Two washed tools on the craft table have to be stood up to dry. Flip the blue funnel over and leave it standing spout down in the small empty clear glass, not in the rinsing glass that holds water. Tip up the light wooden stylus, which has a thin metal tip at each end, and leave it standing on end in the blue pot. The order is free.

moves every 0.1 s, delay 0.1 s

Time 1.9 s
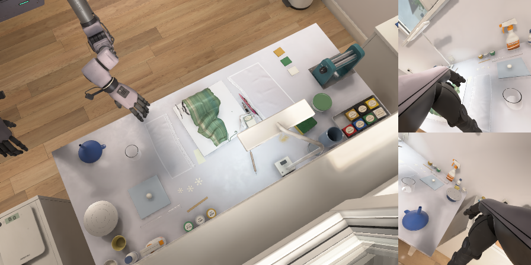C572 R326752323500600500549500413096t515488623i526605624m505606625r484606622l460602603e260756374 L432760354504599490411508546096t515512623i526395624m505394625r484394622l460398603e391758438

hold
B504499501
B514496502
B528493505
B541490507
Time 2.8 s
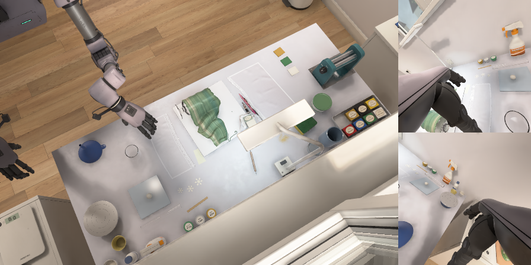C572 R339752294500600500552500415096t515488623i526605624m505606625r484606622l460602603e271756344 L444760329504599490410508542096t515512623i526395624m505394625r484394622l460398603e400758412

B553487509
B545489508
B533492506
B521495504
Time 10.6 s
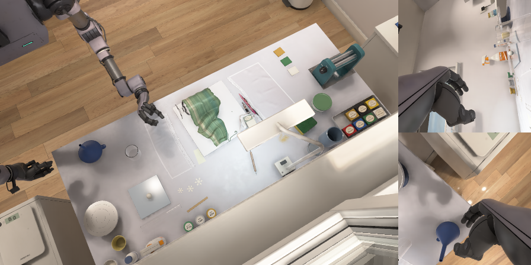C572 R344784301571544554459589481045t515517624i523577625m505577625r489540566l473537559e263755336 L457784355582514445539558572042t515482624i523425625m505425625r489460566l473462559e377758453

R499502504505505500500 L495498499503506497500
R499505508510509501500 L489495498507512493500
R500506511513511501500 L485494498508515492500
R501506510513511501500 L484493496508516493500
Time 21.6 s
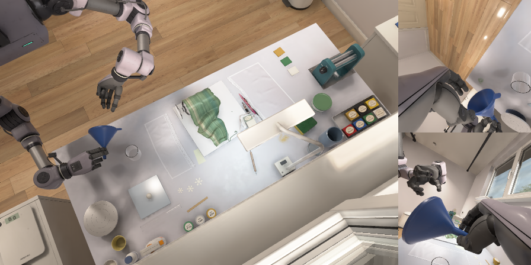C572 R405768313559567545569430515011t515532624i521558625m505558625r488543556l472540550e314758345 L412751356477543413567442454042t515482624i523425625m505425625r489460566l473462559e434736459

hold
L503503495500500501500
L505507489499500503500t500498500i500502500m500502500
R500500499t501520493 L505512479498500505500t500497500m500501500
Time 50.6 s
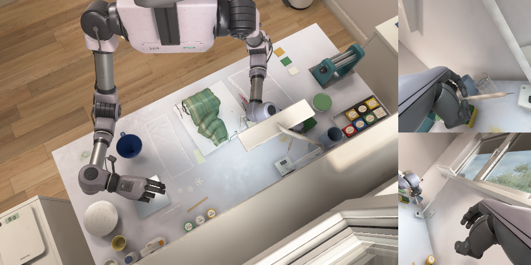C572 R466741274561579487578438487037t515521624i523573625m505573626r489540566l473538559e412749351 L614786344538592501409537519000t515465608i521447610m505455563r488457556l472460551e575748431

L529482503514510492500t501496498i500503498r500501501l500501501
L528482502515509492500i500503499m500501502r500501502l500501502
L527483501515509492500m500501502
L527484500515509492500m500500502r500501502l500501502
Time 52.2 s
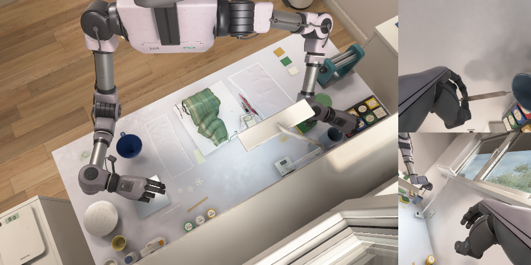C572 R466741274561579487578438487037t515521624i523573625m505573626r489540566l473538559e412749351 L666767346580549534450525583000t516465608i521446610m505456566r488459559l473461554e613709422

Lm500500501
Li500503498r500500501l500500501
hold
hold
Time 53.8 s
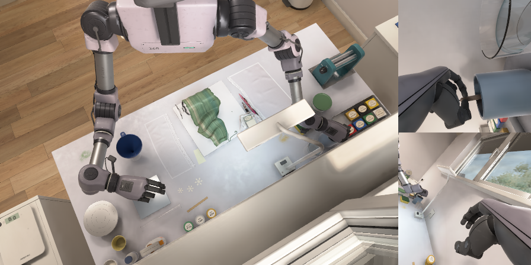C572 R466741274560579487578438487037t515521624i523573625m505573626r489540566l473538559e412749351 L669794345581548534451522585000t516465608i521446610m505456565r488458557l472460552e592740418

Li500503498
Lm500501502r500500502l500500501
hold
hold
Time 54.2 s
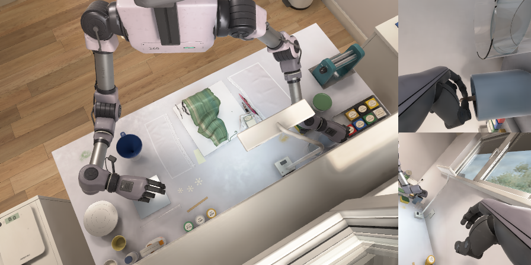C572 R466741274561579487578438487037t515521624i523573625m505573626r489540566l473538559e412749351 L669794345581548534452522585000t516465609i521446610m505456567r488459560l473461554e592740418

Lt501498499i500502499
Lt500501500i500500501m500500499r500500499
Li500499500
Lt500501500
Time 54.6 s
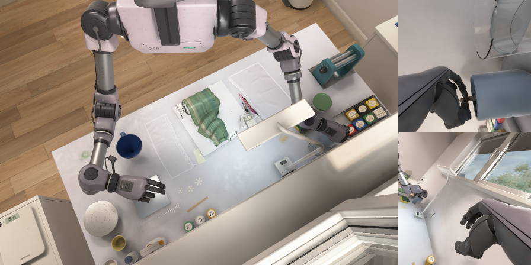C572 R466741274561579487578438487037t515521624i523573625m505573626r489540566l473538559e412749351 L669795345581548534452522585000t516465609i521446610m505456567r488459559l473461554e592740418

Lt500503500i500495499m500500502r500501502l500501502
Lt500506500i501492500m500500505r500501504l500501503
Lt500508500i501490500m500500506r500501505l500501504
Lm500500505r500500504l500500503
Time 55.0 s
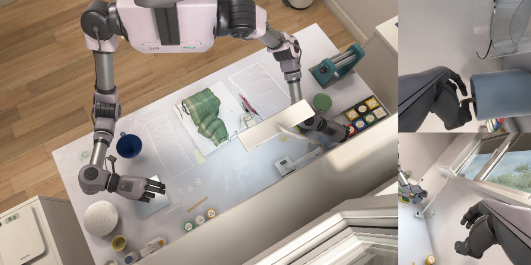C572 R466741274561579487578438487037t515521624i523573625m505573626r489540566l473538559e412749351 L669795345581548534452522585006t516470608i522440610m505457570r489460562l473462556e592740418

Lt500502500r500500503l500500503
hold
L498498499i500499500m500500501
L494495497
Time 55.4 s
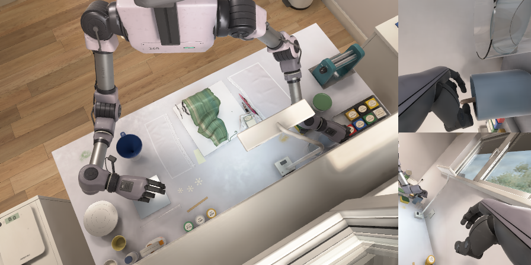C572 R466741274561579487578438487037t515521624i523573625m505573626r489540566l473538559e412749351 L669794345581548534452522585012t516473609i523435610m505457574r489460566l473462559e592740418

L487490494
L479483490
L474477488499500499500
L472470487
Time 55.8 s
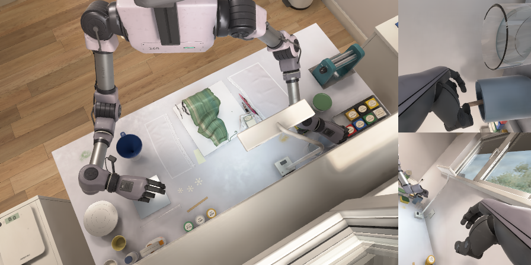C572 R466741274561579487578438487037t515521624i523573625m505573626r489540566l473538559e412749351 L662789342581548533452523585013t516473608i523434610m505457574r489460566l473462560e592740420

L471466487
L471464488
L474468491
L481477495
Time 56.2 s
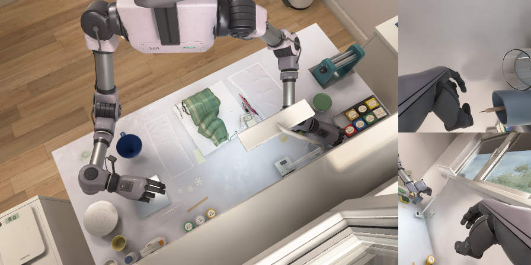C572 R466741273561579487578438487037t515521624i523573625m505573626r489540566l473538559e412749351 L648773336581548533452523585013t516473608i523434610m505457574r489460566l473462560e593739421

L490487498
L496494499
hold
hold
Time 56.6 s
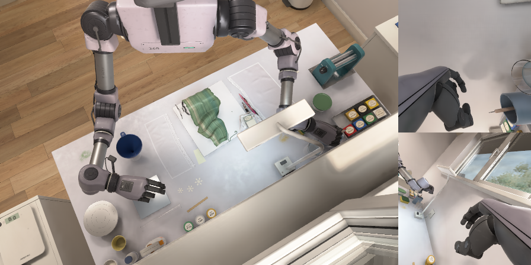C572 R466741274561579487578438487037t515521624i523573625m505573626r489540566l473538559e412749351 L646769335581548533452523585013t516473608i523434610m505457574r489460566l473462560e593738420

hold
hold
hold
hold
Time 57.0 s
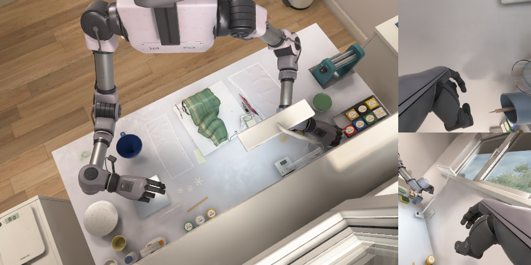C572 R466741274561579487578438487037t515521624i523573625m505573626r489540566l473538559e412749351 L646769335581548533452523585013t516473608i523434610m505457574r489460566l473462560e593739420

hold
hold
hold
hold
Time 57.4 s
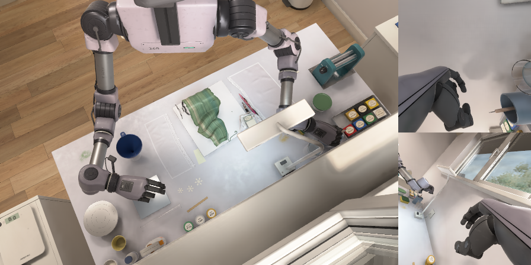C572 R466741274561579487578438487037t515521624i523573625m505573626r489540566l473538559e412749351 L646769335581548533452523585013t516473609i523434610m505457574r489460566l473462560e593739420

done
